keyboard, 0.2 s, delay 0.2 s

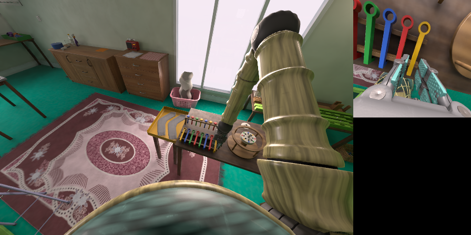R 303 799 482, 0 100 1, 94 1 -34, 27. Base. Head -8 46. Camera 870, 0 72 69, 100 0 0

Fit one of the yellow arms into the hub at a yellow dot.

> f6 w1
